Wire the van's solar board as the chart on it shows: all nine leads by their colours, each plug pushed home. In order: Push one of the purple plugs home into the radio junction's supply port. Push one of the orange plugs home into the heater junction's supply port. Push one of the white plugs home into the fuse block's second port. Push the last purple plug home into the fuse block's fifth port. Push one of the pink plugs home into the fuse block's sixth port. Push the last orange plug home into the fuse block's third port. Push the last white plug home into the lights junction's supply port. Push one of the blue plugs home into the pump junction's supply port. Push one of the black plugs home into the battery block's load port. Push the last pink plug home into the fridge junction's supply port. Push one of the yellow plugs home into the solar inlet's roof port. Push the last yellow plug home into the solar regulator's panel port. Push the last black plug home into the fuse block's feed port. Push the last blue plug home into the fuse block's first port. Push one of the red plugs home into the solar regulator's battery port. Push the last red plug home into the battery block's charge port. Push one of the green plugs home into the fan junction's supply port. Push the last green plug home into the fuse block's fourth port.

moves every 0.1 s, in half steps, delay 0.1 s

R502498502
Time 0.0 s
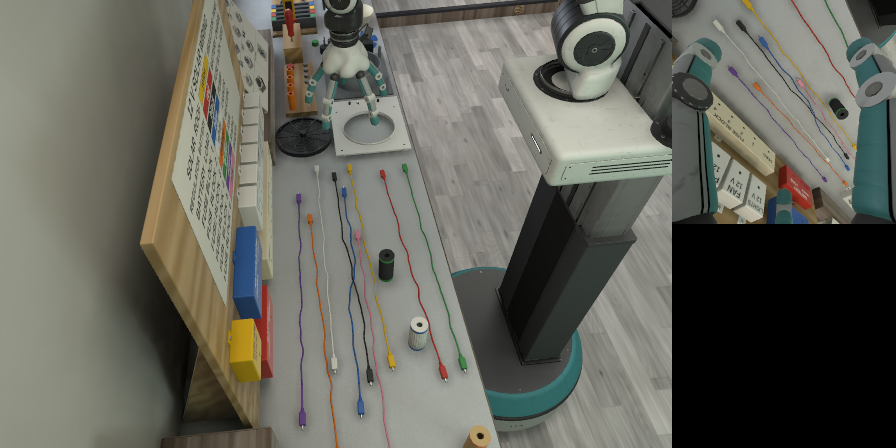C550 R501671485500600500508500400158t500410647i585472647m553573647r447573647l415472647e580545474

R489498489t500504500i496501500m498497500r502497500l504501500
R468498471t500507500i493502500m496494500r504494500l507502500
R468500471t500510500i491503500m494492500r506492500l509503500
R485500487t500510500i490503500m494492500r506492500l509503500
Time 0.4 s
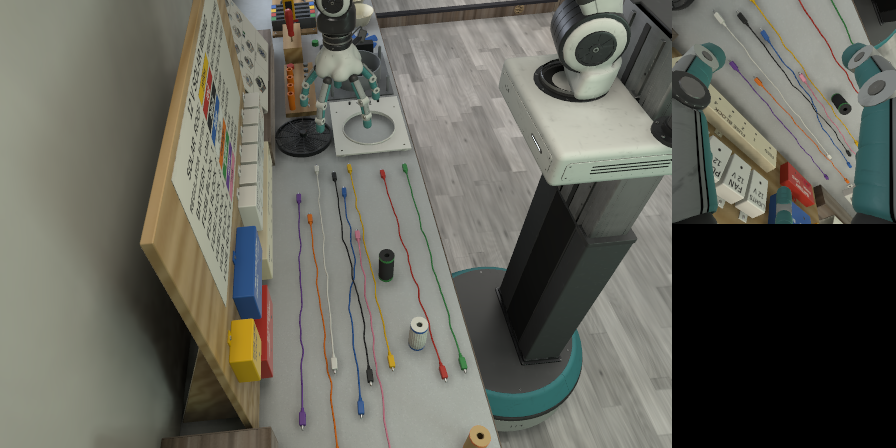C550 R496671481500600500508500400153t500416647i580474647m550568647r450568647l420474647e577546473

R500498498t500509500i490503500m494492500r506492500l510503500
Rt500506500i490504500m494491500r506491500l510504500
Rt500505500i490504500m494491500r506491500l510504500
Rt500505500i490504500m494491500r506491500l510504500
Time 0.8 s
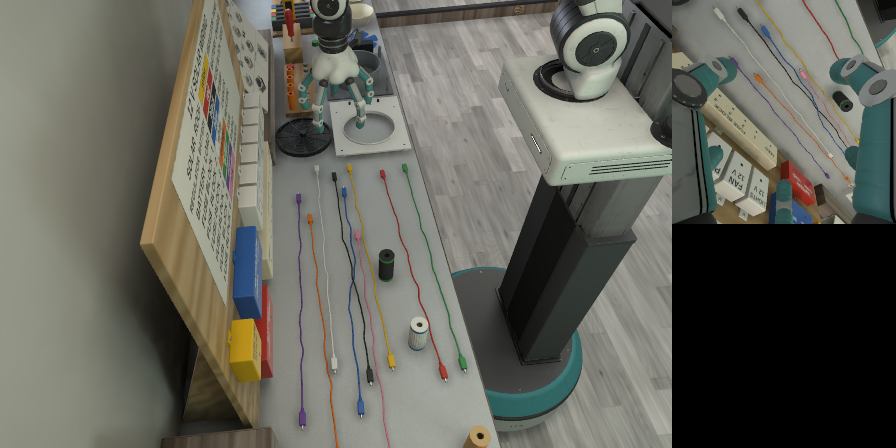C550 R496671480500600500508500400128t500426647i568478647m542558647r458558647l432478647e576546472

Rt500506500i490503500m493491500r507491500l510503500
R502498502t500507500i489503500m493491500r507491500l511503500
R504496504t500508500i489503500m493491500r507491500l511503500
Rt500509500i489503500m493491500r507491500l511503500
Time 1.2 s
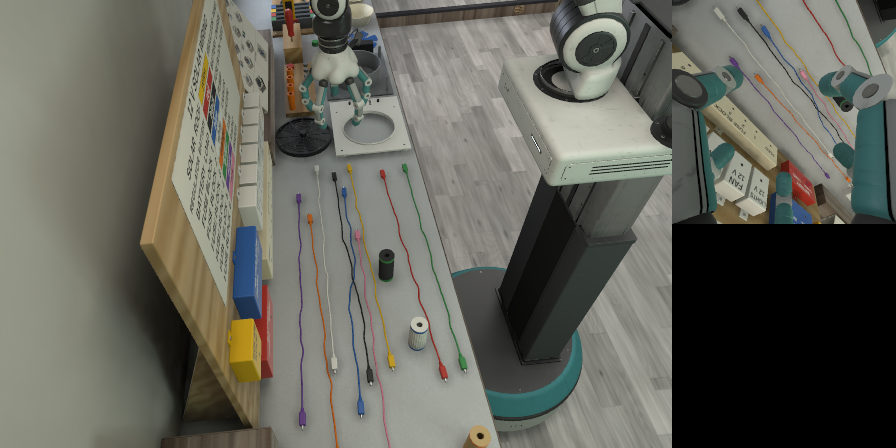C550 R495671481500600500508500400106t500434647i556482647m534547647r466547647l444482647e576546472

Rt500509500i489504500m493491500r507491500l511504500
Rt500509500i489504500m493491500r507491500l511504500
Rt500509500i489504500m493490500r507490500l511504500
Rt500510500i489504500m493490500r507490500l511504500
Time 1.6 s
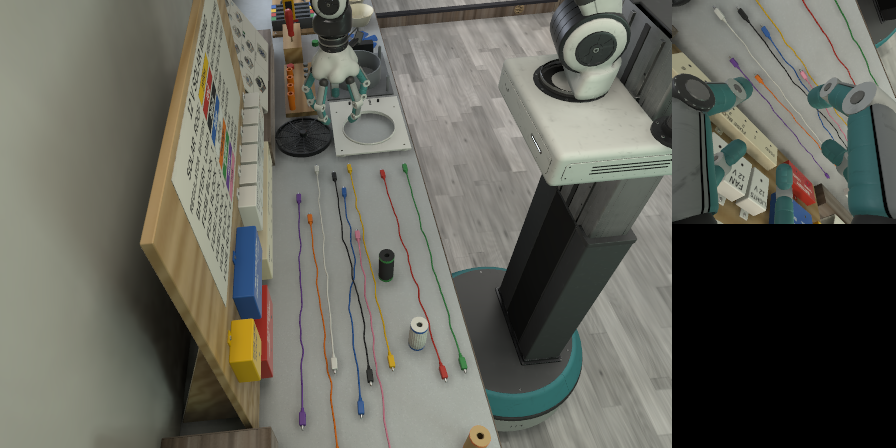C550 R496671481500600500508500400081t500445647i543486647m526537647r474537647l457486647e576546472

Rt500510500i489504500m493490500r507490500l512504500 B501504500
Rt500511500i494502500m497495500r503495500l506502500 B504515500
Rt500511499i494502499m497496499r503496499l506502499 B507528500
Rt500511499 B508535501
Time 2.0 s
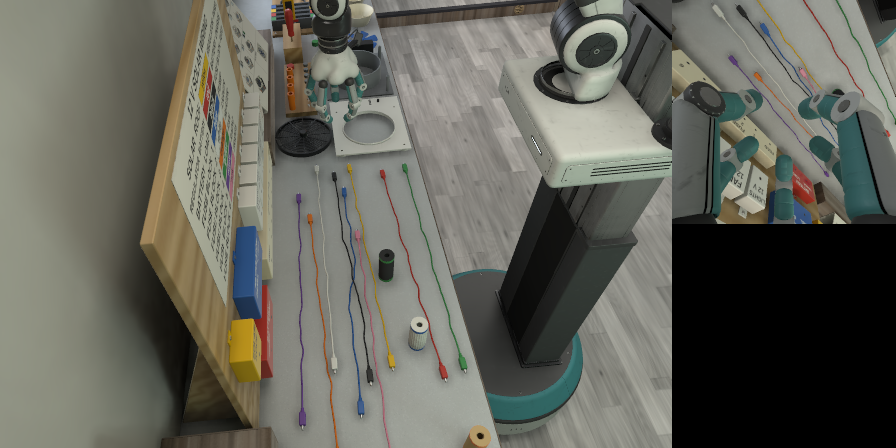C550 R495671478500600500508500400057t500458647i532490647m520527647r480527647l468490647e575546470

Rt500506500 B508531501
Rt500505500i499500500m499499500r501499500l501500500 B505517500
Rt500501500i498500500m499498500r501498500l502500500
Rt500504499i493502498m496494498r504494498l507502498
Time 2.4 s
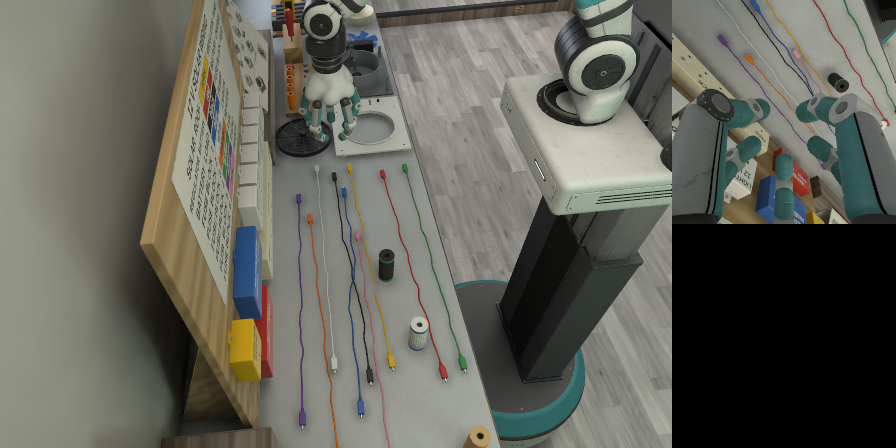C550 R493671463500600501508501400048t500467647i529491646m518526646r482526646l470491646e573546457

R503498508t500502500i500499500m500499500r500499500l500500501
Rt500501500i502499500m501502500r499502500l498499500
Rt500500501m502503501r498503501
Ri502500501
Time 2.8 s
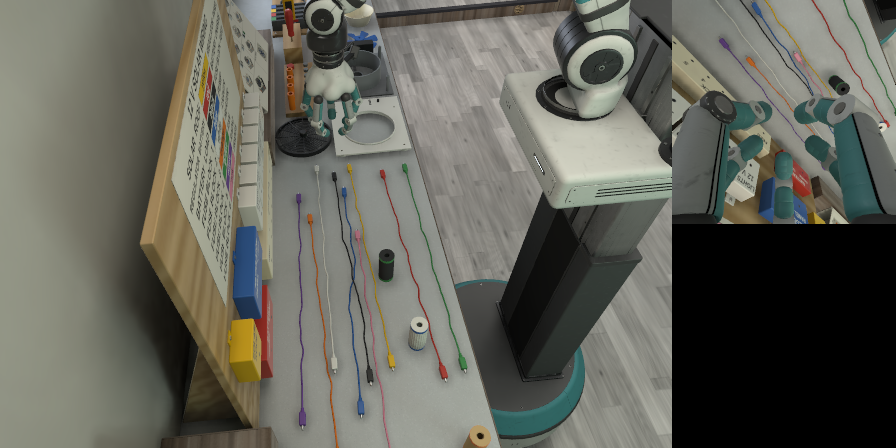C550 R493671466500600500508500400045t500469646i528490646m518524646r482524646l472491646e573546458

hold
hold
hold
R502500500
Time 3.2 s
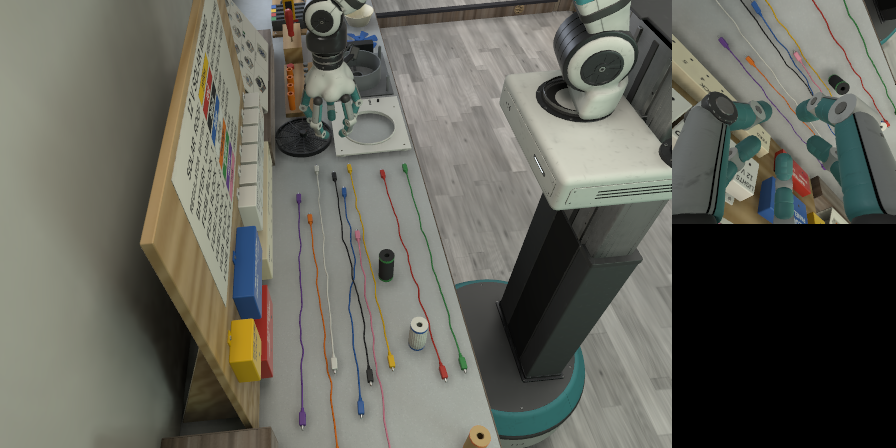C550 R493671466500600500508500400046t500469647i530490647m518525646r482525646l470490646e573546457

R500502498500502502500
R497504494498506502500
R493506487498510504500
R491510483498514506500
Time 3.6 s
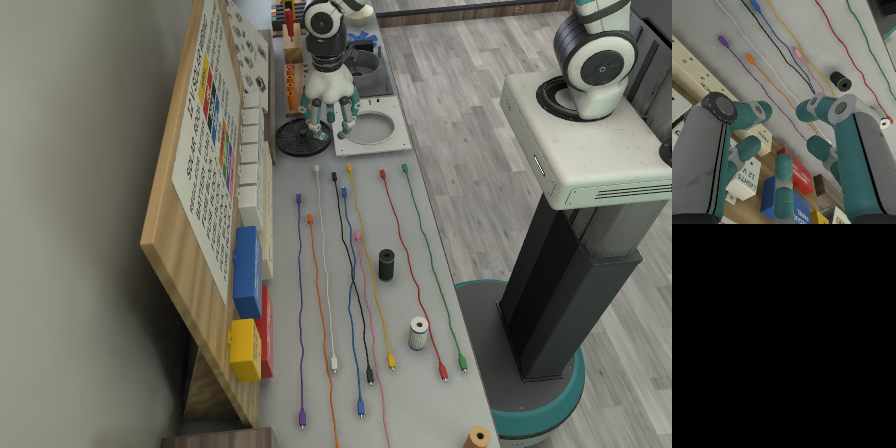C550 R492672464499600499505499400046t500469647i530490647m518525646r482525646l470490646e573546457

R488516479495516508500
R486518475493520509500
R482520470493524511500
R481522466491528511500
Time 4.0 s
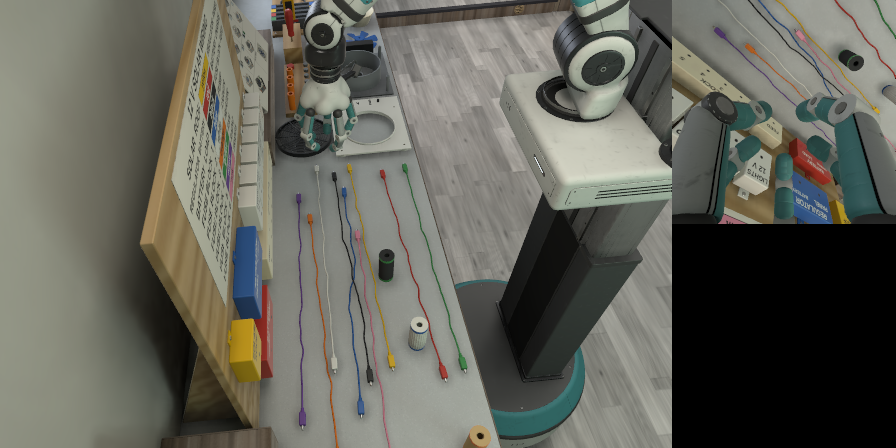C550 R488676459493600496491496401046t500469647i530491647m518525646r482525646l470490646e571547456

R479524464489532511500
R477526462489536513500
R477526460487540515500
R477526460487542515500
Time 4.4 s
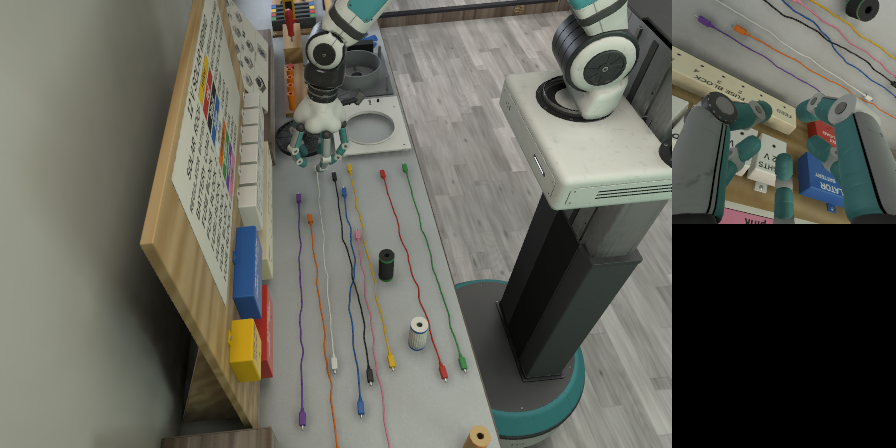C550 R482682450482598492466486407046t500469647i530491647m518525646r482525646l470490646e568549454

R477528460485546515500
R477528462483550515500
R479528464481552514500
R481528466481554514500
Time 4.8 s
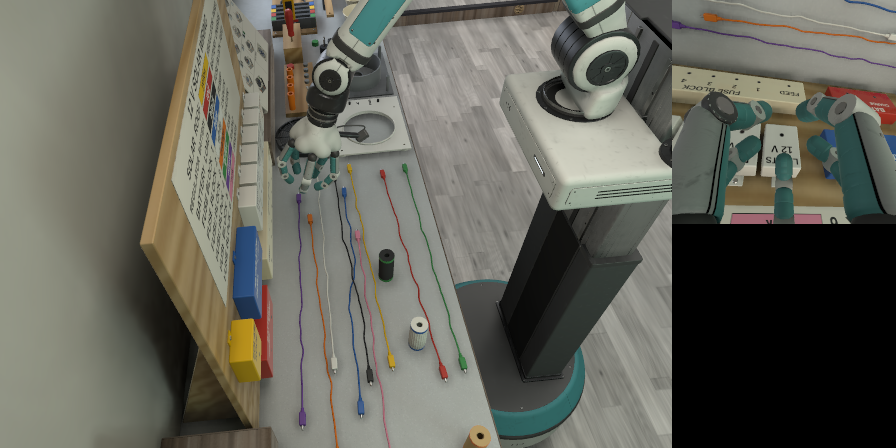C550 R476688441468594490437471428046t500469647i530491647m518525646r482525646l470490646e564552451

R482526470479558514500
R484524475477560514500
R488522481477562514500
R491520485477564516500
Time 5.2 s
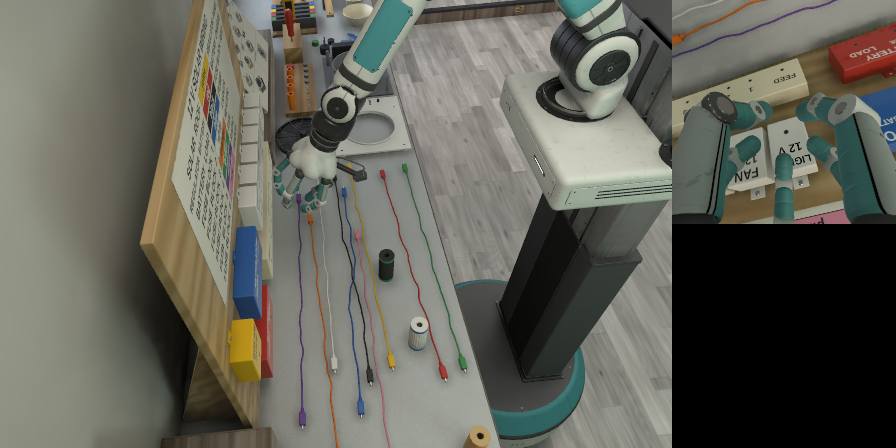C550 R472695434454589493417454468046t500469647i530491647m518525646r482525646l470490646e559555447

R493516491475566516500
R494512498473566516500
R498512506473566516500
R501512512473568516500
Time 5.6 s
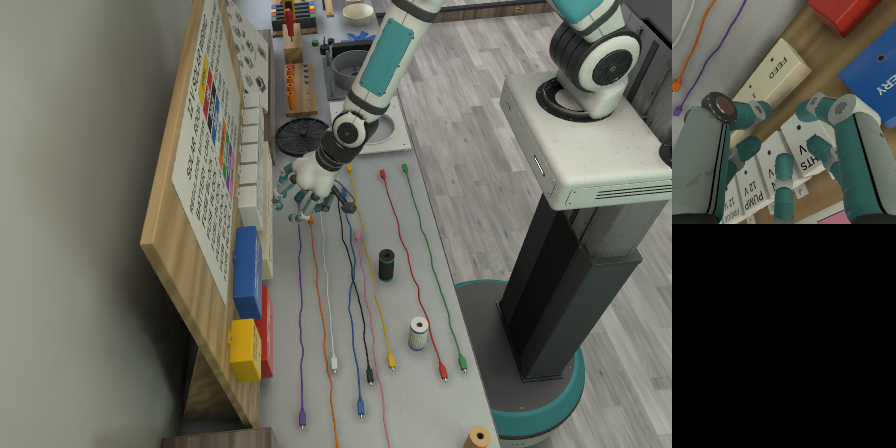C550 R470698433443582502420444522046t500469647i530491647m518525646r482525646l470490646e556558442

R503510514470570518500
R506506519470570518500
R508504523470568518500
R512504525470568520500
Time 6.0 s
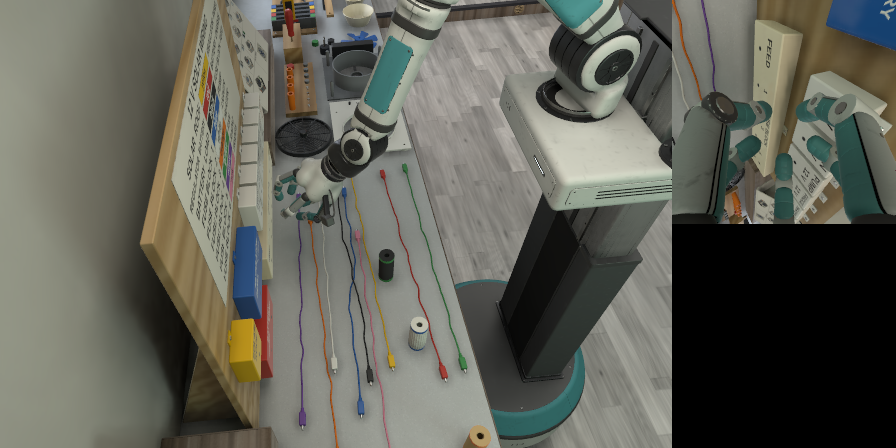C550 R470700437438576517453446570046t500469647i530491647m518525646r482525646l470490646e554561438

R514504525470566522500
R516504525472566522500
R518504530474564522500
R520504530474562522500
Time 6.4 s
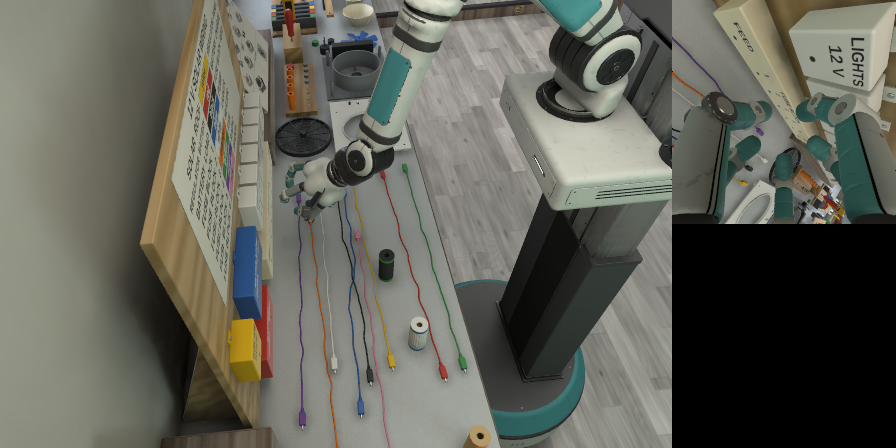C550 R473702443439572533504461592046t500469647i530491647m518525646r482525646l470490646e552563435

R520506530476560522500
R519508532480558522500
R521510532482556523500
R519512534482554523500
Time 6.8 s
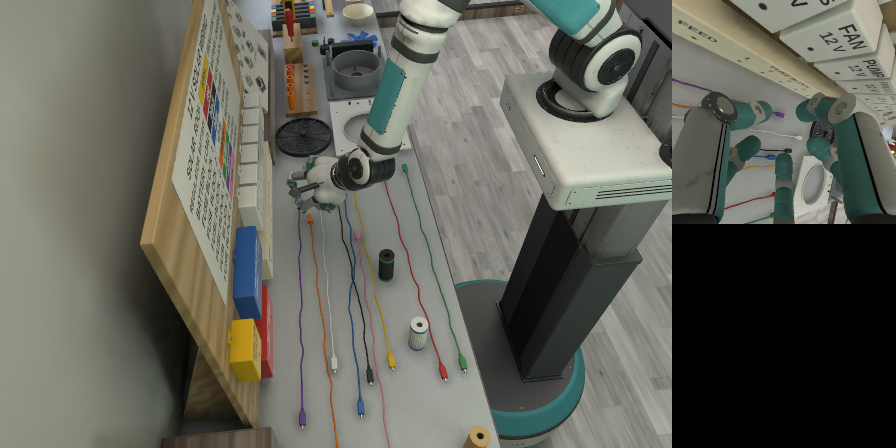C550 R477703450445569547550482585046t500469647i530491647m518525646r482525646l470490646e550566433

R517514534486550523500
R515518535488546523500
R513520537490544521500
R511524541492540519500
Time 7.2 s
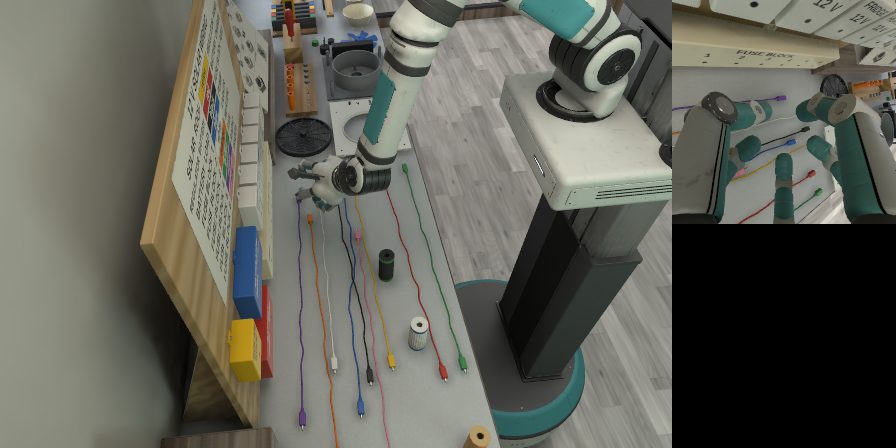C550 R480707457453566559580503560046t500469647i530491647m518525646r482525646l470490646e546571432

R507528541493536517500
R505528539495532516500
R503526534497526514500
R503522530497520512500
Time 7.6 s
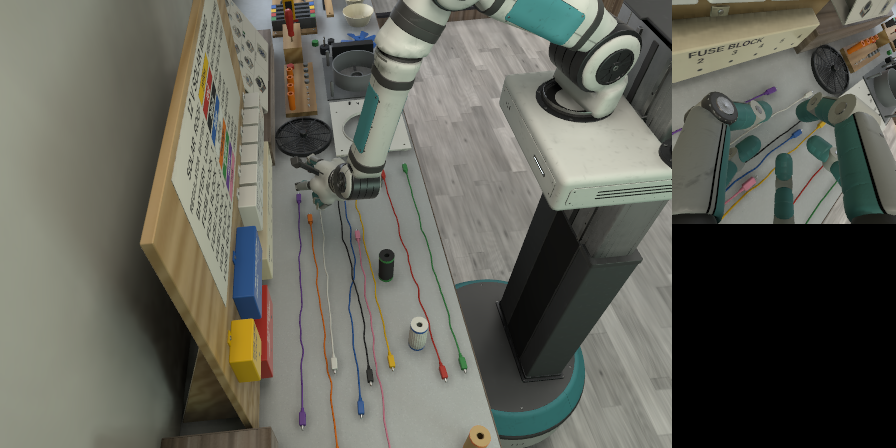C550 R482713466462563568592516537046t500469647i530491647m518525646r482525646l470490646e541577433

R504520526497516510500
R502516522499512508500
R502512518500510504500
R503508512500508504500
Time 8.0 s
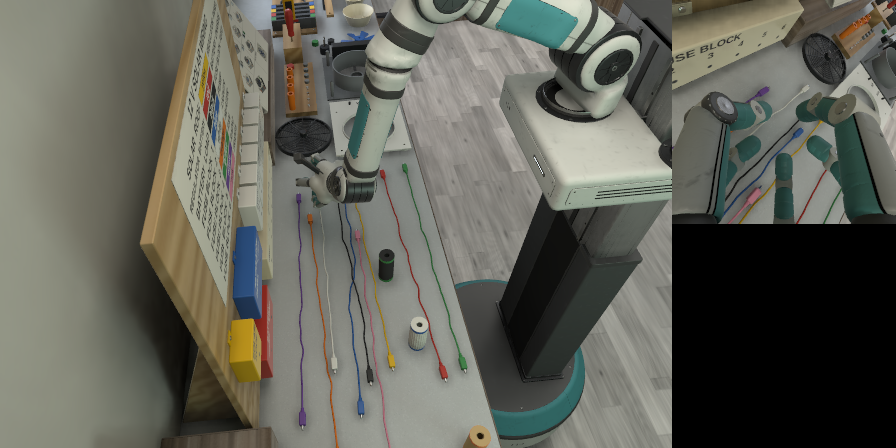C550 R482718471466562571594523525046t500469647i530491647m518525646r482525646l470490646e537583435

R501504508
hold
hold
R491522511498500500500
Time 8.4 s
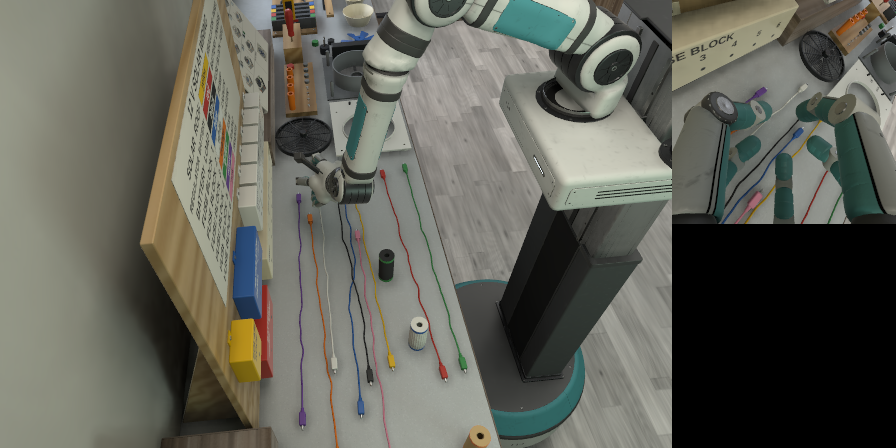C550 R482719472467561572594524523046t500469647i530491647m518525646r482525646l470490646e536584435

R480550520
R474572526
R472580524
R476578522
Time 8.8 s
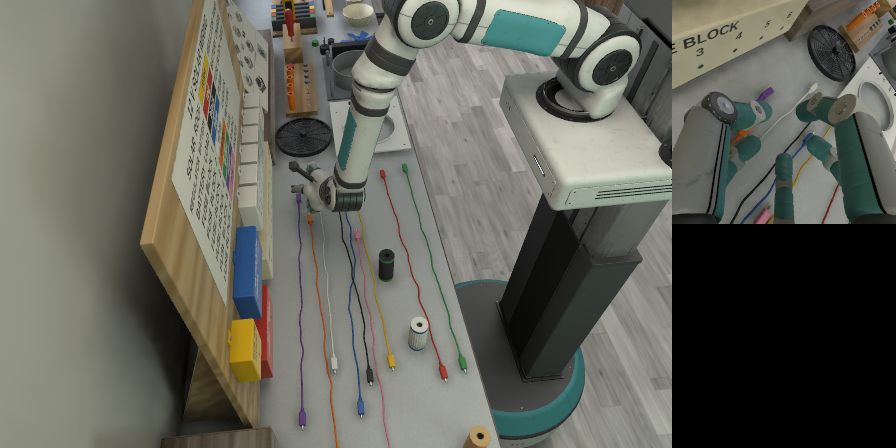C550 R477731476468562572595524522046t500469647i530491647m518525646r482525646l470490646e531594437

R482572523
R488558521
R493544517
R497522510
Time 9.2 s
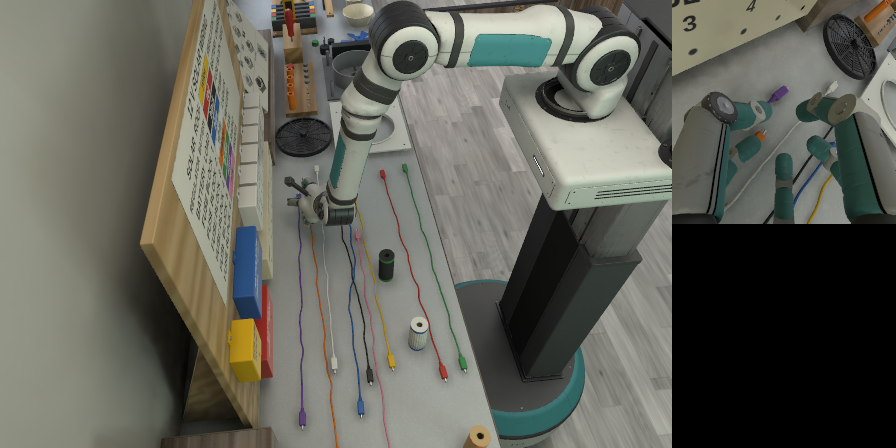C550 R473746481467562572595524522046t500469647i530491647m518525646r482525646l470490646e526610440

R500506504
hold
hold
R490504525498500506500
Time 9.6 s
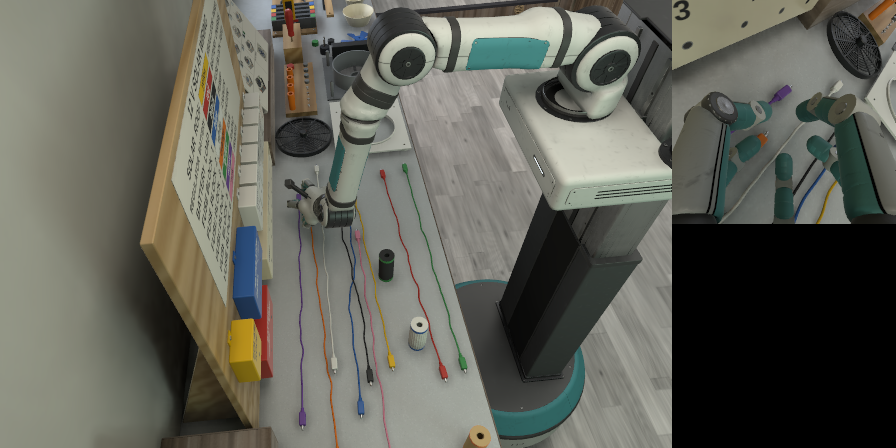C550 R472748481467562571594524522046t500469647i530491647m518525646r482525646l470490646e525613441

R480512550495502510500
R475518564495502510500
R472520566495500510500
R473524562
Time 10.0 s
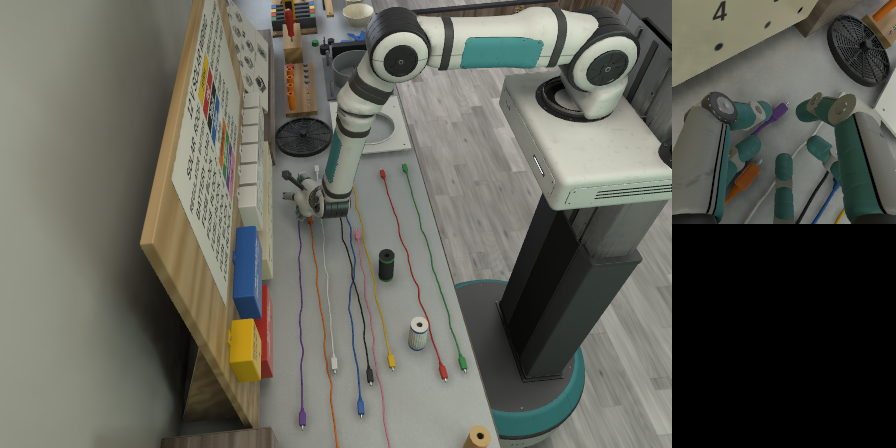C550 R467752492464562570593531521046t500469647i530491647m518525646r482525646l470490646e524616448

R478528552498502502500
R485530535500502502500
R493528517t500503499i498501499m499499500r501499500l501501500
R498518506t500506499i495502499m497496500r503496500l504502500
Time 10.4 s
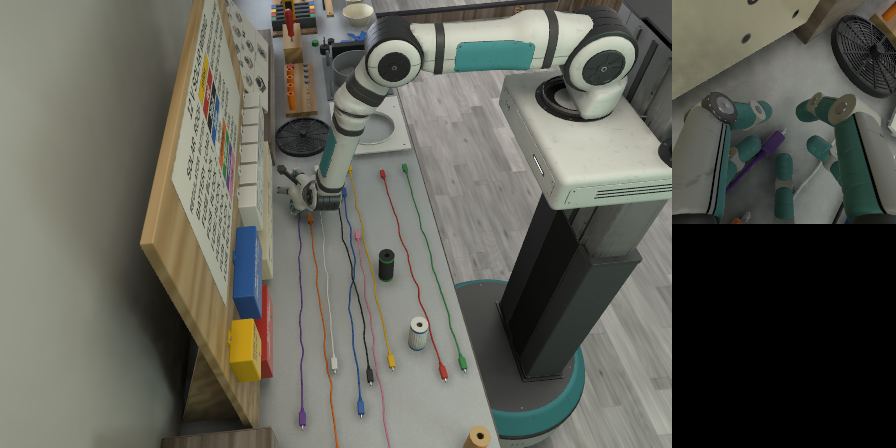C550 R463758502464562570593533519046t500469647i530491647m518525646r482525646l470490646e524624456

Rt500506500i495501500
R502502500i496501500m497496500r501496500l504501500
R502502502t500504500i496501500m497496500r502496500l504501500
R502502502t500505500i495501500m497496500l504501500
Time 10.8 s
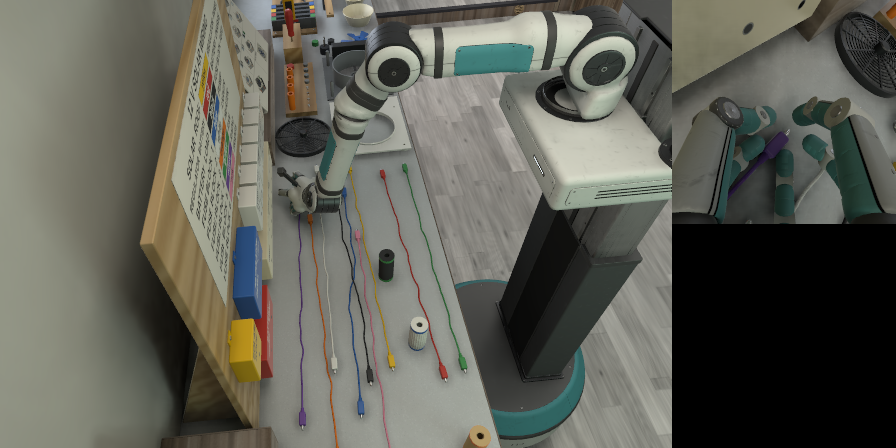C550 R462760502464562570593533519035t500475647i525492646m515521647r486521646l474492646e524627457

Rt500505500i496501500m497496500r502497501l504502500
R502500500t500505500i496501500m497496500r498501500l504502500
R502500500t500505500i495502500m497496500r498501500l499500500
Rt500505500m497496500l499500500
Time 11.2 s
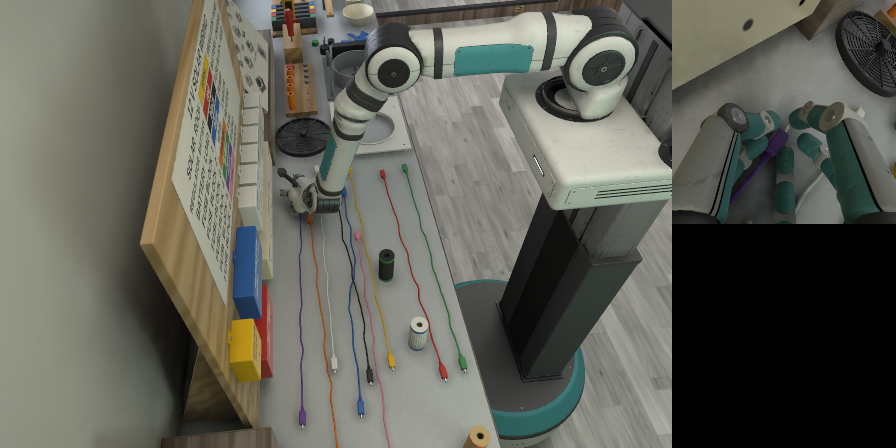C550 R462761502464562570592533519025t500481647i520493647m512517647r488519646l477492647e524628457

R502498502t500501499i499501499m499499499r499498500l503501499
R502492502t500498500i501500500m500501500r501495501l506503500
R502486500t500497500i501500500m501501500l507503500
R508476495r502494500l507504499
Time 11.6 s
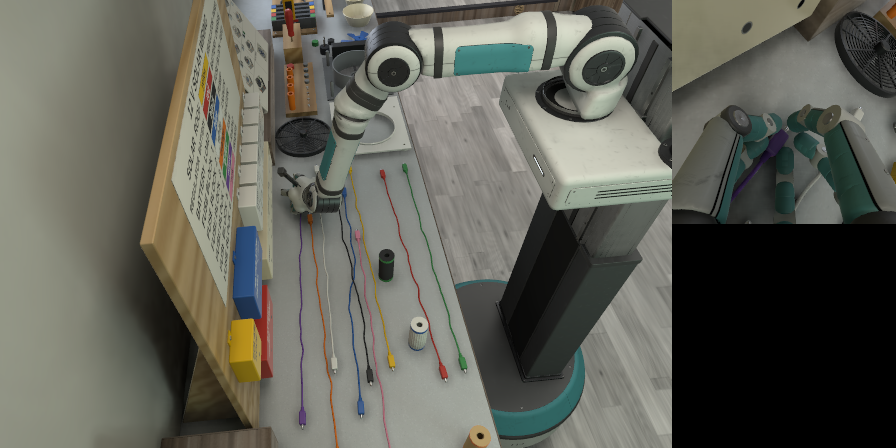C550 R462760502464562570592533519022t500483646i518494646m510515646r488519647l479492647e524627457

R517466487
R522452482502500496500r501494499l505504498
R526440480503500492500r500494498l504505498
R528434476505500490500r499493498l504505498
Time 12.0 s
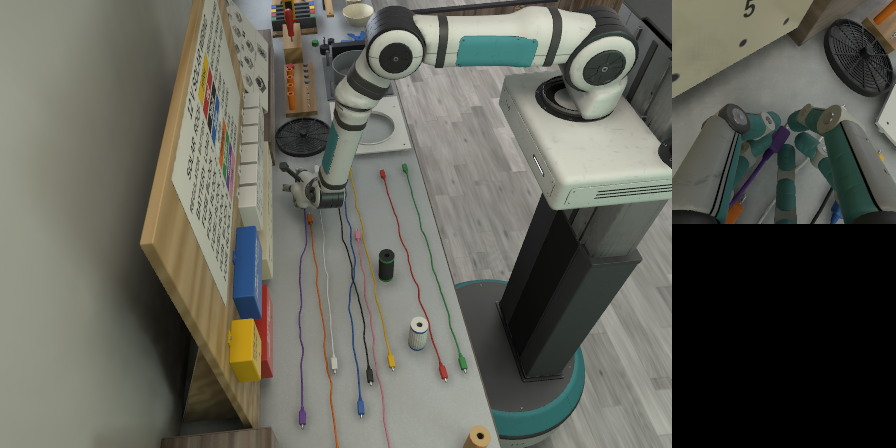C550 R466751499464562570593531520022t500481647i518494646m511515646r490518648l482492648e524619455

R528438476505500488500
R517462485r498493497l503506497
R506486497
Rr497492497l503507497
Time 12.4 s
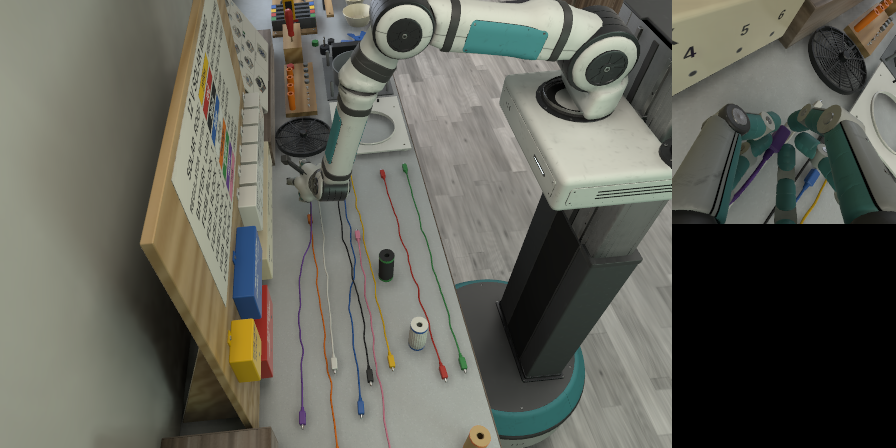C550 R470741495468562572595525521022t500481647i518494646m511515646r491517647l482492647e526606451

hold
Rr496492497
Rl503508498
Rr496491497
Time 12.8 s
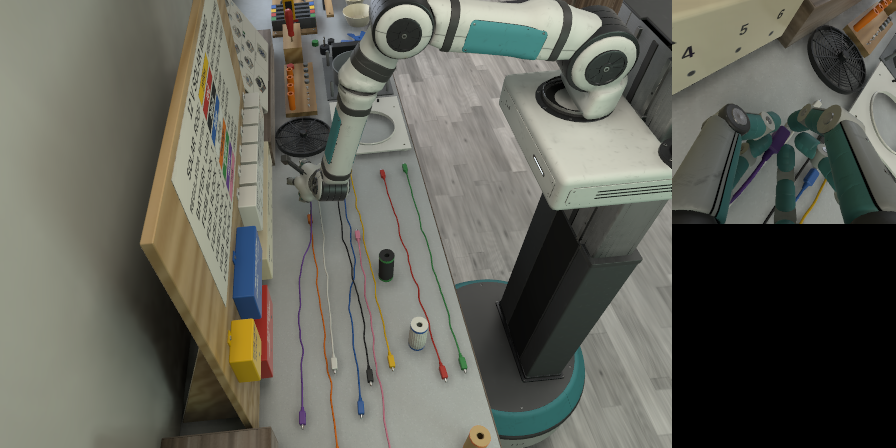C550 R470741495468562572595525521022t500481647i518494646m511515646r490517647l482492647e526606451

hold
Rl504508497
R502494502500498500500r497490497l504509497
R505472506500490500500
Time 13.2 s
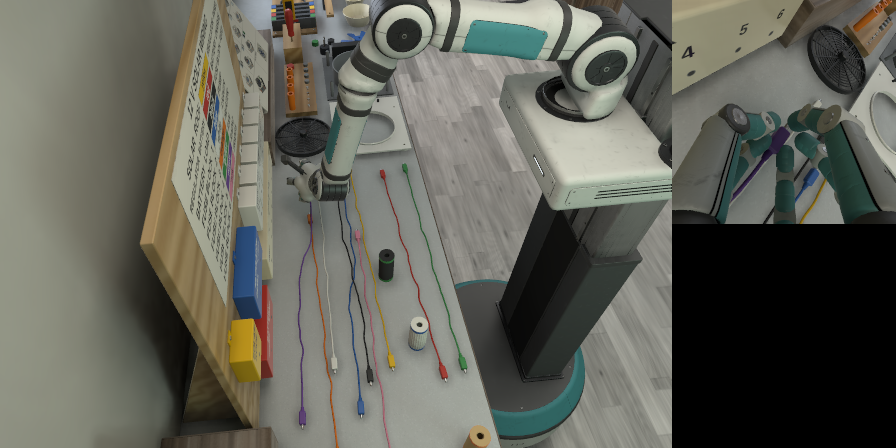C550 R470741495468562572595525521022t500481647i518494646m511515646r489517647l481492647e526606451

R509448513500478500500l504509496
R510438521500470500500r497489497
R512442529500466500500l505510496
R511448535500466500500
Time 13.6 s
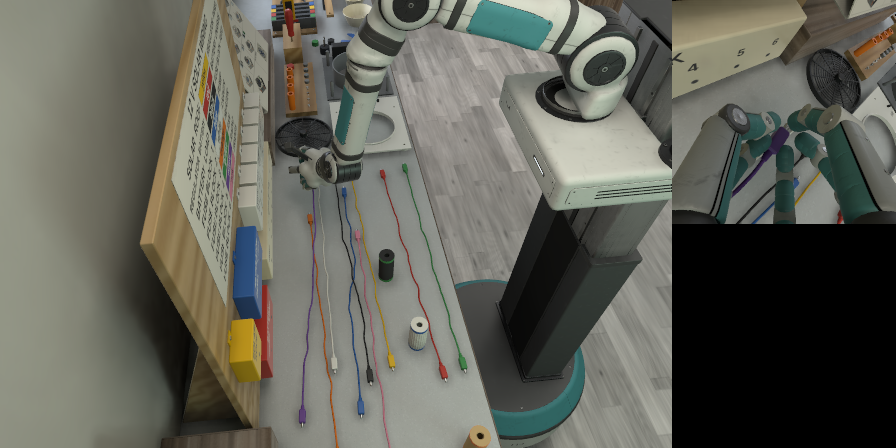C550 R471730498456562565589524538022t500481647i518494646m511515646r489517647l481493647e529596455

R511454539500466500500r498488496
R511458539500464500500
R511460539500464500500l506511496
R511462541500464500500r498487496
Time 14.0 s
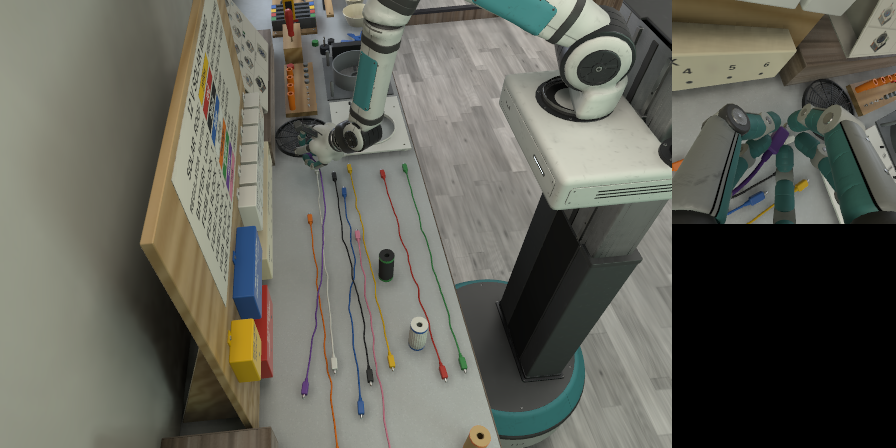C550 R473720506440562551576524560022t500481647i518494646m511515646r489517647l481493647e535584467

R511462541500464502500
R511460541500464502500r498487495
R508460543500464500500l507512495
R502458542500464500500r498487495
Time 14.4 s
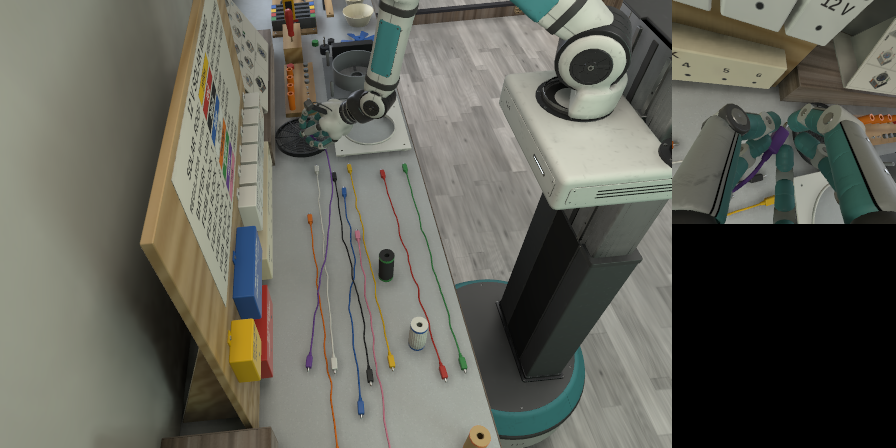C550 R475712514428562533557524579022t500481647i518494646m511515646r489517647l481493647e544576481

R498460542498464500500
R491464539498464500500r497486495
R479470534500464502500l507513495
R468480523500466500500
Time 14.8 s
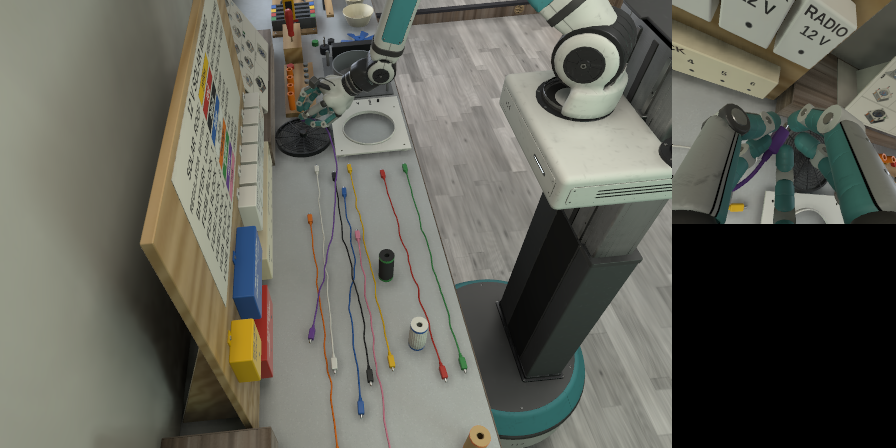C550 R473704523422562512534525591022t500481647i518494646m511515646r489517647l481493647e554571492

R463490515500468500500r497486494l508513495
R465496507500474500500r497485494
R472500502500482500500
R486500499500490500500l508514494
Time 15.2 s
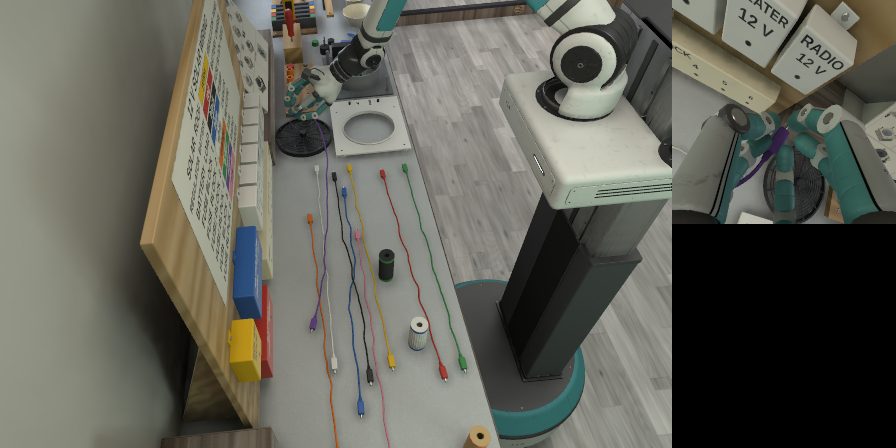C550 R465703525422562496514524596022t500481647i518494646m511515646r489517647l481493647e555575497

R498498498
R502496498r497484494
hold
hold
Rl508515493
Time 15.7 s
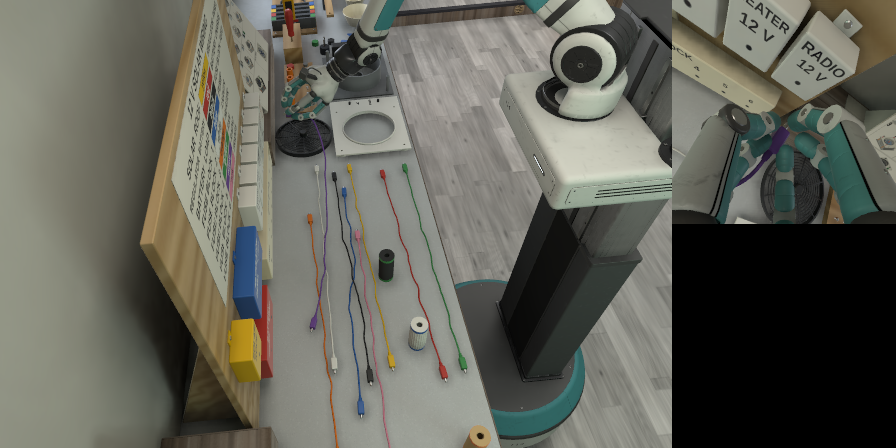C550 R463703525422562493511525596022t500481647i518494646m511515646r489517647l481493647e554576498

R502498496r497483493
R501496494
hold
R502498498
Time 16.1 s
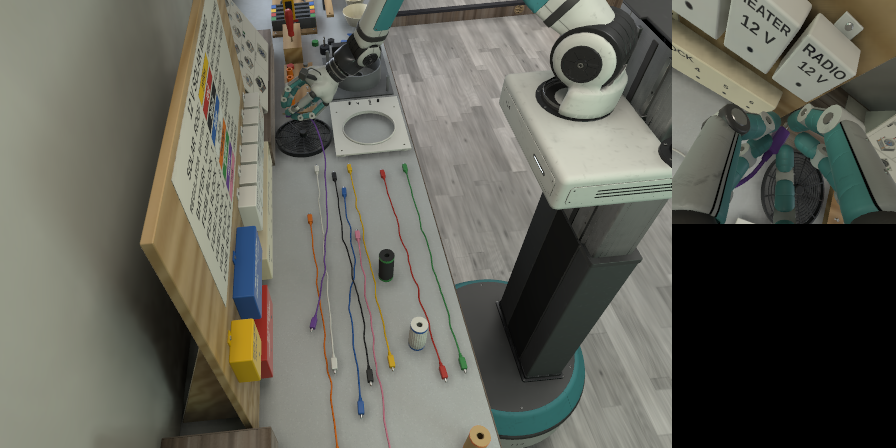C550 R463702525422562493511525596022t500481647i518494646m511515646r489517647l482493647e554576498

Rr497482493
Rl508516493
hold
R494498498500496500500
R478498496500490500500r497481493
R468498495500486502500r497481492
